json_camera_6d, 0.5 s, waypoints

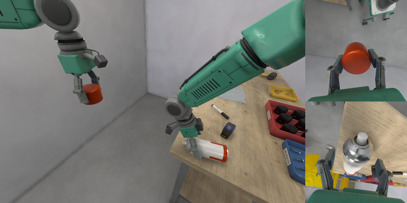R 189 178 472, 48 79 38, 31 -55 77, 100. L -208 -26 385, 0 81 59, -15 58 -80, 63. Base. Camera 1368, 0 -81 -59
{"right": {"position": [0.189, 0.178, 0.472], "rotation": [-0.822, 0.250, 0.511, 0.311, -0.554, 0.772], "gripper": 0.100}, "left": {"position": [-0.208, -0.026, 0.385], "rotation": [0.988, 0.088, -0.124, -0.152, 0.581, -0.800], "gripper": 0.063}, "base": [0.000, 0.000, 0.000]}

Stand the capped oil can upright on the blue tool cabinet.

{"right": {"position": [0.202, 0.199, 0.481], "rotation": [-0.822, 0.250, 0.512, 0.310, -0.558, 0.770], "gripper": 0.100}, "left": {"position": [-0.208, -0.026, 0.385], "rotation": [0.988, 0.088, -0.123, -0.152, 0.581, -0.800], "gripper": 0.060}, "base": [0.000, 0.000, 0.000]}
